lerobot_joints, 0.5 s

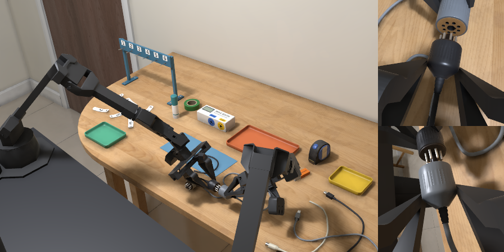R joints 25 51 77 -127 -78 -76, 414 -129 61, -52 63 -59, 76 2 -65, 34. L joints 51 45 82 43 19 103, 410 -43 58, 20 -62 -76, -97 -4 -23, 31. Camera -359 -907 1051, 53 64 -56, 73 -68 -8
{"right_j1.pos": 24.9, "right_j2.pos": 50.6, "right_j3.pos": 77.4, "right_j4.pos": -126.8, "right_j5.pos": -78.5, "right_j6.pos": -76.0, "right_grip.pos": 51, "left_j1.pos": 51.4, "left_j2.pos": 44.8, "left_j3.pos": 81.8, "left_j4.pos": 43.2, "left_j5.pos": 19.4, "left_j6.pos": 102.6, "left_grip.pos": 46}

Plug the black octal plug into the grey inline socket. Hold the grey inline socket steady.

{"right_j1.pos": 24.9, "right_j2.pos": 50.6, "right_j3.pos": 77.4, "right_j4.pos": -126.8, "right_j5.pos": -78.5, "right_j6.pos": -76.0, "right_grip.pos": 36, "left_j1.pos": 51.9, "left_j2.pos": 45.4, "left_j3.pos": 80.2, "left_j4.pos": 40.9, "left_j5.pos": 19.9, "left_j6.pos": 105.4, "left_grip.pos": 31}
